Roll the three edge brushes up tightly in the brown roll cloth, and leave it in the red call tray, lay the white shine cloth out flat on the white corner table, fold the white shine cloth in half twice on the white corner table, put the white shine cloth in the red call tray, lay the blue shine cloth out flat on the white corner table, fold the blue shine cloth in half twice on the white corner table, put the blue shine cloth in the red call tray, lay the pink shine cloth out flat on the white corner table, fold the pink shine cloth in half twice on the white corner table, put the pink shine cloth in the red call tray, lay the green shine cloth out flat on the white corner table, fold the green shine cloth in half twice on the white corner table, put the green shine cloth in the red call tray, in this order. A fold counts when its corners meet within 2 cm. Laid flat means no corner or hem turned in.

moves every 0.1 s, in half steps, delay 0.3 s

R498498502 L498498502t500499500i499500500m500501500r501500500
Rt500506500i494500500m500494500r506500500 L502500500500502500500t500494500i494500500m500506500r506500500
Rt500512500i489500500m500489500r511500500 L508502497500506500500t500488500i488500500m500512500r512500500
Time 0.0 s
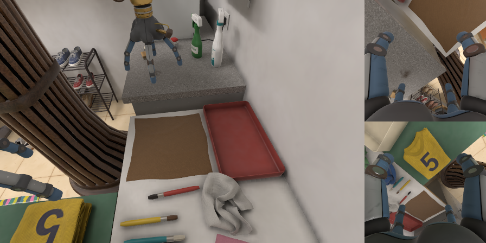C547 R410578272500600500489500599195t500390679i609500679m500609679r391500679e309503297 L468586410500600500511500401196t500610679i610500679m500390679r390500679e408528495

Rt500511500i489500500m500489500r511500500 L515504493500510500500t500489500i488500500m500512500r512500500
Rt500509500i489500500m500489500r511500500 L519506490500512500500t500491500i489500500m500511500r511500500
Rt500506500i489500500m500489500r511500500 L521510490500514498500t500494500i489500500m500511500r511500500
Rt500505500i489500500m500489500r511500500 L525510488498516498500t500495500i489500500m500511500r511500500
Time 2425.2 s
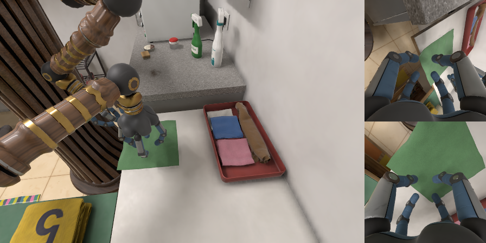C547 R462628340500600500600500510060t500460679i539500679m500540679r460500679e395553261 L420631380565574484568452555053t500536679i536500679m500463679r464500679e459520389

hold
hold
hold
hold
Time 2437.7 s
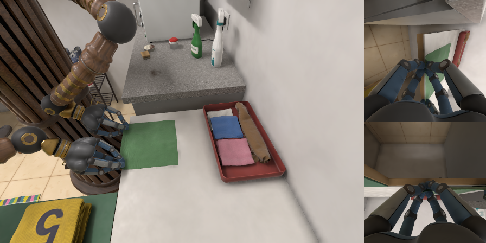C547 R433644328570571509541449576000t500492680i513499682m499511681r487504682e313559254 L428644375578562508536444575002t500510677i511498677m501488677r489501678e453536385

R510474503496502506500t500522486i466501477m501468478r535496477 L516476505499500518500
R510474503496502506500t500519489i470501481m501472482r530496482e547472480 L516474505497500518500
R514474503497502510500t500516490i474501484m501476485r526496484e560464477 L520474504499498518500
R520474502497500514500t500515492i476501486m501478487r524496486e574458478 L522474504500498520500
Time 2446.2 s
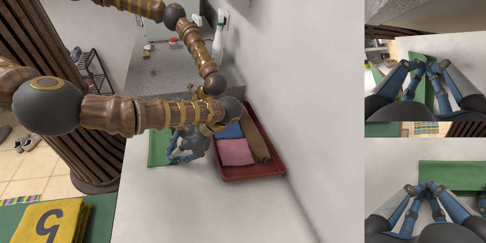C547 R488639332436577494547545576000t500492681i512499684m500511684r488503683e440547306 L483641380436576511555536576002t500510678i511499677m501489677r489501678e488558464

Rt500521487i466501479m500467479r533497479
Rt500523486i463501476m500464477r536497477
Rt500522487i465501478m500466479r534497479 L498498502
Rm500466478 Lr526499481
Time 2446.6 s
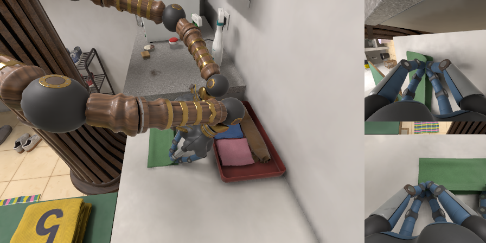C547 R489640333436577494547545576000t500492681i512499684m500511683r488503683e440548308 L484642380436576511555536576002t500510678i511499677m501489677r489501678e488558464

R492498499t500515490i474501483m500475484r525497484 L496492500t500488492i482501489m499518489r519499487
R488498499t500508495i485501491m500486491r515497491 L492486501t500498498i495501497m499505497r506499496
R490498501t500493499i500501495m500500495r500497495 L492488501t500510501i509501502m499490502r491499501
R492496501t500493497i507501496m501508496r492496497 L494492500t500511501i511501502m499488502r489498501
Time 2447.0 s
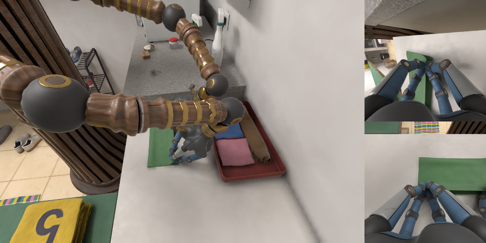C547 R489640332436577493547545576000t500492681i512499684m500511683r488503683e440548307 L484641380436576511555536576002t500511678i511499677m501489677r489501678e488558464

R494496500t500483499i516501498m501517498r488496495 Lt500511501i512501502m499487502r489498501
R496496500t500484499i512501496m501514496r488497496 L496496500t500505501i506500501m500494502r494499501
Rt500492500i505500499m500506499r494499499 Lt500501500i501500500r498500500
Rt500501500i498500499m500499500r499500501 L498498502t500498500m500501500r501500500
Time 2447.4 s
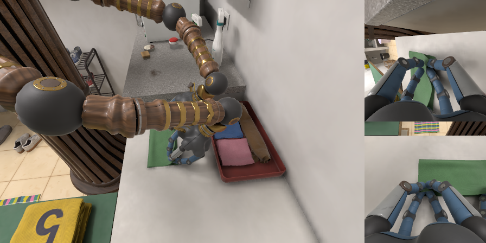C547 R487640332436577493547545576014t500484678i518500679m500517679r483500679e439548305 L483639380436576511555535576023t500522679i521500679m500479678r480500679e488558465

R500498502i497500501r502501502 L502500502
R504498502m500497501 L504500502t500499500e501496486
R506500502500500498500 L506500502
R508500501m500499500 L510498501500500498500
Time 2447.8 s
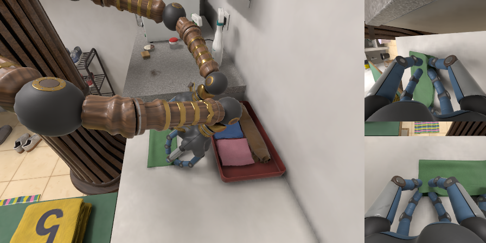C547 R488640332436577493547545576027t500477679i523500678m500523679r477499678e439548306 L484639380436576511555535576025t500522679i522500679m500477679r478500679e488558465

R510498501500500496500 L510498501500500496500
R512498503 L512496501500500496500
R512498503500500496500 L512498501502500496500
R512498503502500494500 L512498503502500494500
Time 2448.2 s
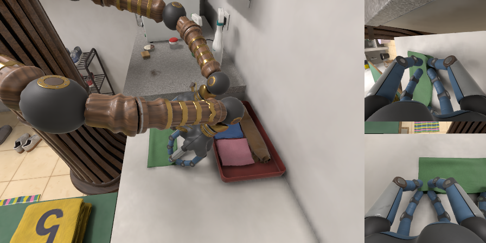C547 R490640333438578493547544576024t500478679i522500679m500522679r478500679e440548307 L486640380437577511556535575025t500522679i522500679m500478679r478500679e489556464

R512498501502500494500 L512498503500500494500
R510498501500500494500e507494513 L512498501500500494500
R508498501499500492500 L510498501502500494500
R508496501501500492500 L508498501502500494500
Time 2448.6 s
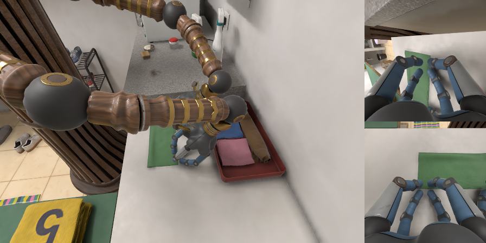C547 R494640333440580494549542576024t500478679i522500679m500522679r478500679e441548309 L489640381439579512557532576025t500522679i522500679m500478679r478500679e489555464

R504496500502502494500 L504498502499500492500
R502496500500502494500t500499500i501500500m500501500r499500500 L502498502499500492500t500501500i501500500r499500500
R500494502501500490500 L500492502501500492500
R498488502501500488500 L500488500501500490500e504480500
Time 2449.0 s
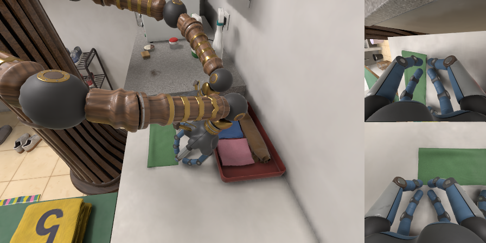C547 R496640333444583495551540576024t500478679i522500679m500522679r478500679e441546307 L492640381443582512558529576025t500522679i522500679m500478679r478500679e489554464

R498482498501500486500 L498482500501500486500
R496476500503500484500 L496476500503500484500
R494470500503500484500 L496470500503500484500
R496468500503500484500 L498468500501500482500
